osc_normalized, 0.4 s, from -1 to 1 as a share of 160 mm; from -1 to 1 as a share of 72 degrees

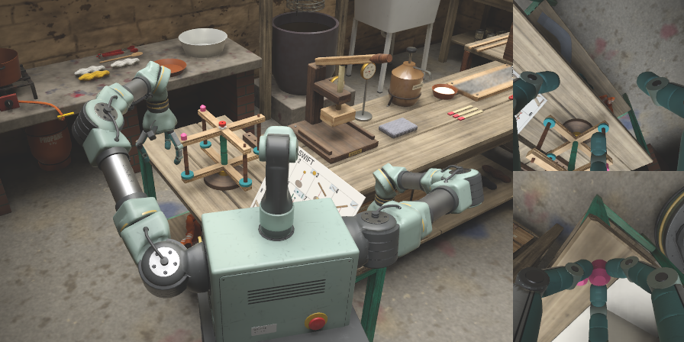R 466 -452 817, 0 0 -100, -47 88 0, 16, tips 0 -15 146, 14 8 146, -14 8 146. L 596 199 1145, 0 1 -100, -24 97 1, 84, tips 0 50 147, 43 -25 147, -43 -25 146. Base. Camera -721 183 1959, 81 -16 -56, -20 -98 -1

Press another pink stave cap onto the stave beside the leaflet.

[0.153, 0.097, 0.633, 0.002, 0.001, -0.008, 0.98, 0.000, 0.000, 0.000, 0.000, 0.000, 0.000, 0.000, 0.000, 0.000, 0.000, 0.000, 0.000, 0.000, 0.000, 0.000, -0.18, 0.000, 0.000, 0.000, 0.000, 0.000, 0.000, 0.000, 0.000, 0.000, 0.000, 0.000, 0.000]
